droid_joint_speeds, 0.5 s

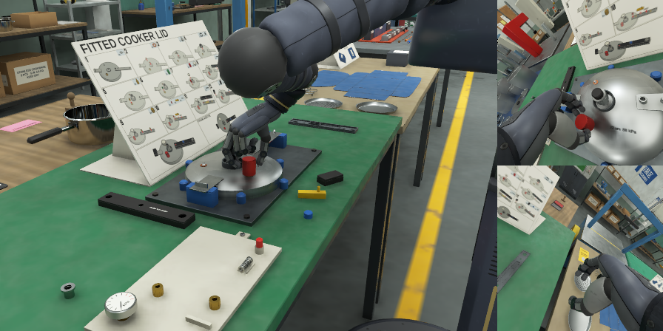R joints 83 102 -76 124 -100 61 -154, 419 -437 312, 0 0 -100, 100 0 0, 40, tips 15 19 124, 24 75 125, 6 74 125, -10 40 66, -21 39 60. L joints 50 58 -89 131 19 -99 122, 390 265 79, 1 -1 -100, -72 -70 0, 34, tips 15 -22 124, 23 -71 126, 6 -71 125, -10 -40 66, -21 -39 59. Torso joints 815. Camera -138 1005 457, 53 -75 -39, -82 -58 -1

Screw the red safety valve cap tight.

[0.00, 0.00, 0.00, -0.01, 0.00, 0.00, 0.00, 0.58, 0.000, 0.000, 0.000, 0.000, 0.000, 0.000, 0.000, 0.000, 0.000, 0.000, 0.000, 0.000, 0.000, 0.000, 0.000, -0.04, -0.12, 0.10, -0.08, 0.14, -0.23, 0.24, 0.74, 0.000, -0.003, 0.000, 0.000, 0.009, -0.001, 0.000, 0.016, 0.000, 0.000, 0.000, 0.000, 0.000, 0.000, 0.000, 0.000]
